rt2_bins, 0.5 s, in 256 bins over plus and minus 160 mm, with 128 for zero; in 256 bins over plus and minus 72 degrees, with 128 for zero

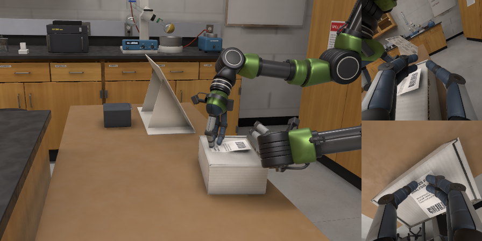R 557 -63 100, 4 0 -100, -36 -93 -1, 15, tips 0 -16 145, 12 16 147, -12 15 147. L 420 -49 140, 25 -97 0, -83 -21 -52, 16, tips 0 17 146, 12 -16 147, -12 -16 146. Base. Camera 569 940 464, 8 -95 -29, -99 -10 3

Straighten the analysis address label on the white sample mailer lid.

0 128 128 128 128 128 128 203 128 127 128 128 128 128 128 129 127 128 128 127 128 128 128 223 128 128 128 128 128 128 128 128 128 128 128 128
